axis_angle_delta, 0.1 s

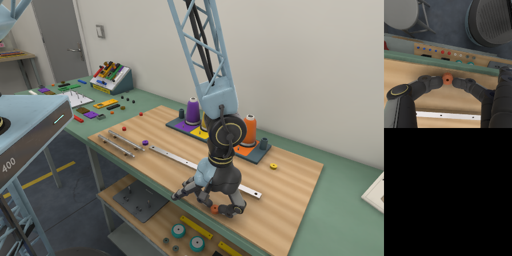R 618 14 19, 0 3 -100, -85 53 2, 18, tips 0 -22 158, 30 117 163, 0 19 159, -30 116 164. Base. Camera 531 -416 526, 3 87 -49, 100 -3 2

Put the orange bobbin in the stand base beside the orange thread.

position: 0.0 0.0 0.0; gripper: 0.3; thumb: 0.0 0.1 -0.1; index: 0.0 -0.1 0.1; middle: 0.0 -0.2 0.0; ring: 0.0 0.1 -0.1
base: 0.0 0.0 0.0
